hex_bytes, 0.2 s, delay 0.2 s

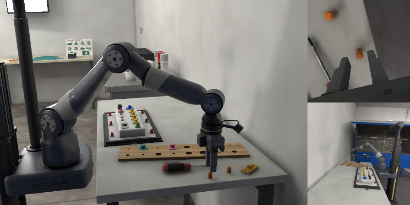R 179 485 968, 0 100 1, 15 1 -99, 31. Base. Camera 531, -1 26 97, 100 3 0

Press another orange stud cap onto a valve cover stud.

802802898800800800B80800800800
